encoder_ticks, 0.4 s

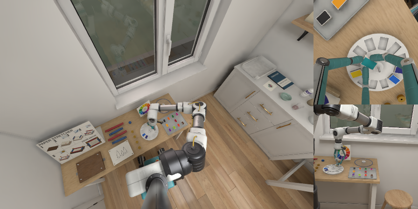R joints 58 42 -90 103 -119 76 127, 392 -113 821, 0 0 -100, -48 88 0, 18, tips 0 -12 198, 15 8 199, -15 8 198. Torso joints 490. Base. Camera 38 -30 1996, 44 -15 -89, -33 -94 0
2709,2522,1027,3225,695,2913,3492,18,0,-12,198,15,8,199,-15,8,198,490,0,0,2048

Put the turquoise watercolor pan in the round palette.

2647,2358,1091,3147,627,2986,3923,3,0,-5,195,-3,2,193,2,2,192,490,0,0,2048
